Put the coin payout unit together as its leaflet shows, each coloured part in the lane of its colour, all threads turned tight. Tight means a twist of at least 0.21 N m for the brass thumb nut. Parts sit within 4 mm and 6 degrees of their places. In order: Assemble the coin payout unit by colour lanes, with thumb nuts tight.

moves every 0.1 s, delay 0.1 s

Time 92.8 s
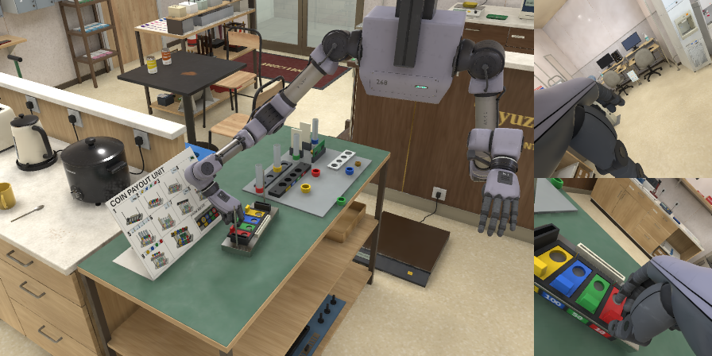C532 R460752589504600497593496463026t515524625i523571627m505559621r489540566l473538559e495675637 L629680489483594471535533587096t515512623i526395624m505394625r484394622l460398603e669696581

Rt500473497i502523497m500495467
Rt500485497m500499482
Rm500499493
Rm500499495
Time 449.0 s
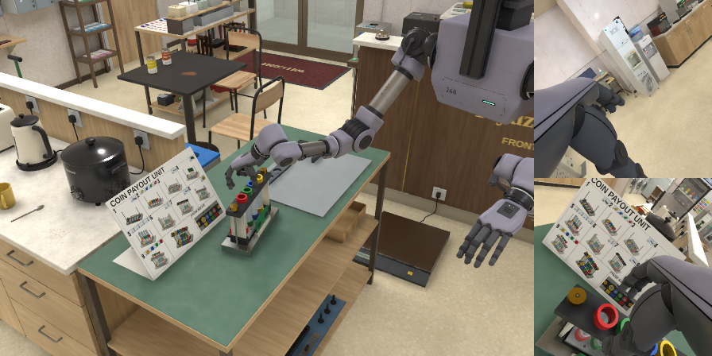C532 R471712584498600498407499538067t514506624i524587625m505588626r489540566l473537559e568679610 L614680462471594482572533561096t515512623i526395624m505394625r484394622l460398603e692696524

R531476509
R528483508
R521487506
R514493504
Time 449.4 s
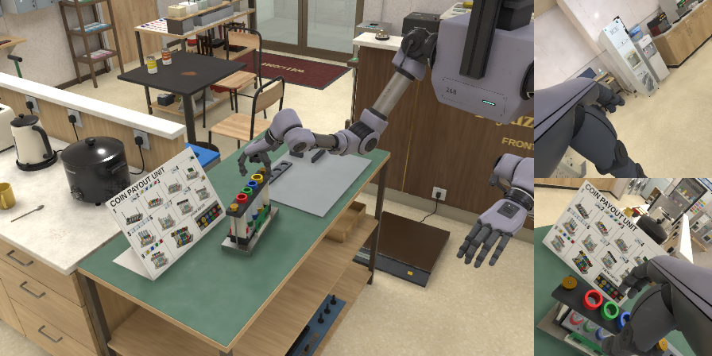C532 R484700588498600498407499538067t514506624i524587625m505588626r489540566l473537559e574684614 L614680462471594482572533561096t515512623i526395624m505394625r484394622l460398603e692696524

R508496502
hold
hold
hold
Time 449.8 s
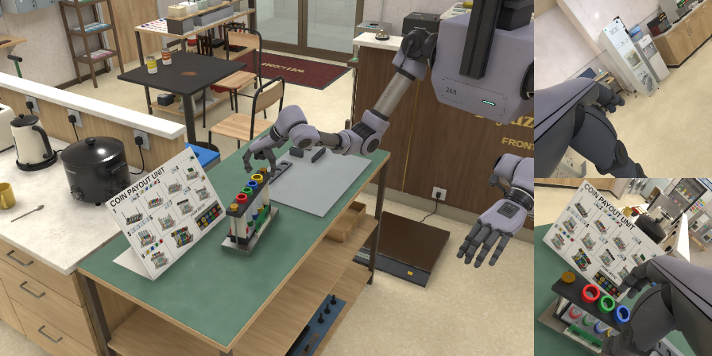C532 R487699589499600498407500538067t514506624i524587625m505588626r489540566l473537559e576685615 L614680462471594482572533561096t515512623i526395624m505394625r484394622l460398603e692696524

hold
hold
R500500502
hold
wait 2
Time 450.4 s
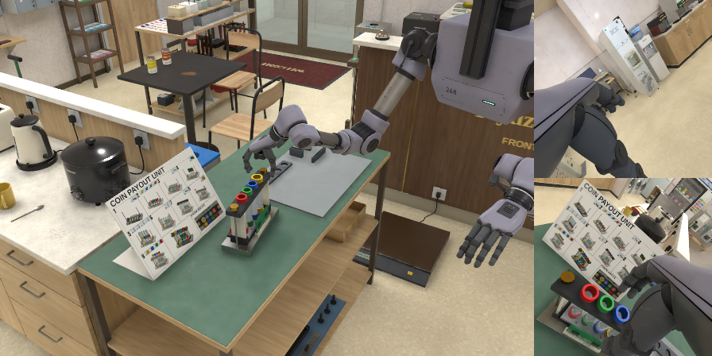C532 R487699589499600498407500538067t514506624i524587625m505588626r489540566l473537559e576685615 L614680462471594482572533561096t515512623i526395624m505394625r484394622l460398603e692696524

hold
hold
hold
hold
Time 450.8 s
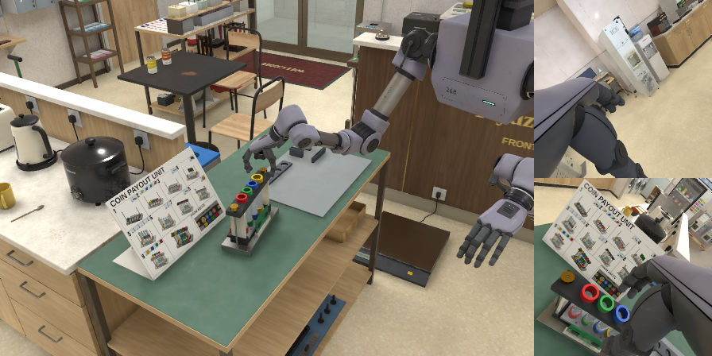C532 R487699589499600498407500538067t514506624i524587625m505588626r489540566l473537559e576685615 L614680462471594482572533561096t515512623i526395624m505394625r484394622l460398603e692696524

hold
hold
hold
hold
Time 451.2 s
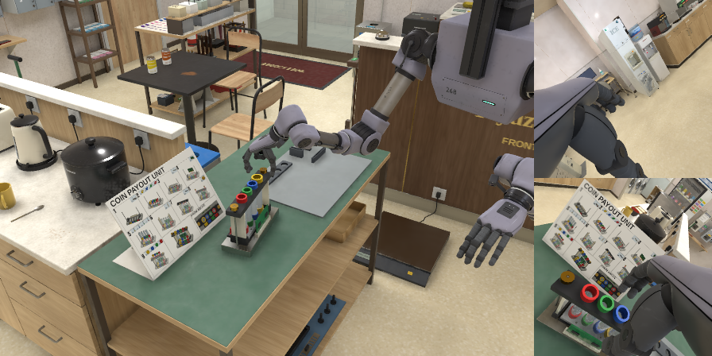C532 R487699589499600498407500538067t514506624i524587625m505588626r489540566l473537559e576685615 L614680462471594482572533561096t515512623i526395624m505394625r484394622l460398603e692696524

done
